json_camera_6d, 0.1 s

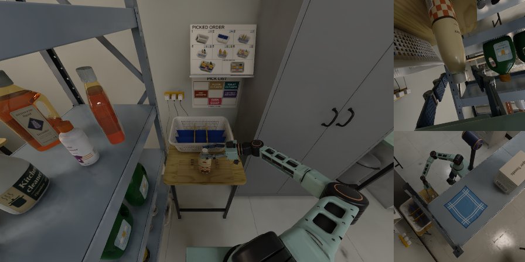R 49 120 820, -94 11 31, -18 63 -76, 65. Base. Head 0 40. Camera 1537, 0 -76 -65
{"arm": {"position": [0.049, 0.120, 0.820], "rotation": [0.277, 0.771, 0.573, -0.178, 0.627, -0.758], "gripper": 0.065}, "base": [0.000, 0.000, 0.000], "head": [0.000, 0.702]}

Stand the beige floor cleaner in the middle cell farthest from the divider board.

{"arm": {"position": [0.049, 0.119, 0.820], "rotation": [0.289, 0.794, 0.534, -0.330, 0.607, -0.723], "gripper": 0.065}, "base": [0.000, 0.000, 0.000], "head": [0.001, 0.702]}
